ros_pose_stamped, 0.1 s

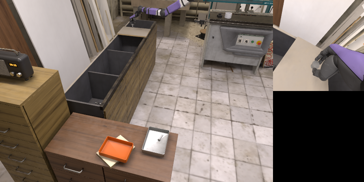R 696 -259 115, 0 0 -100, 96 -29 0, 22, tips 15 26 122, 24 65 123, 6 62 123, -8 28 65, -17 31 56. Base. Camera -58 2325 1072, 21 -77 -60, -97 -26 -1
pose: {position: {x: 0.6960, y: -0.2591, z: 0.1150}, orientation: {x: 0.804, y: 0.595, z: -0.001, w: 0.002}}
gripper: {position: 0.0223}
thumb: {thumb_x: 0.0150, thumb_y: 0.0263, thumb_z: 0.1218}
index: {index_x: 0.0235, index_y: 0.0650, index_z: 0.1230}
middle: {middle_x: 0.0059, middle_y: 0.0623, middle_z: 0.1226}
ring: {ring_x: -0.0076, ring_y: 0.0283, ring_z: 0.0647}
little: {little_x: -0.0168, little_y: 0.0310, little_z: 0.0565}
base: {forward: 0.0000, left: 0.0000, turn_left: 0.000}

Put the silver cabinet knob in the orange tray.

pose: {position: {x: 0.6961, y: -0.2588, z: 0.1151}, orientation: {x: 0.804, y: 0.595, z: -0.001, w: 0.002}}
gripper: {position: 0.0073}
thumb: {thumb_x: 0.0159, thumb_y: 0.0349, thumb_z: 0.1198}
index: {index_x: 0.0227, index_y: 0.0597, index_z: 0.1219}
middle: {middle_x: 0.0058, middle_y: 0.0586, middle_z: 0.1214}
ring: {ring_x: -0.0086, ring_y: 0.0293, ring_z: 0.0627}
little: {little_x: -0.0165, little_y: 0.0314, little_z: 0.0567}
base: {forward: -0.0001, left: 0.0138, turn_left: 0.000}
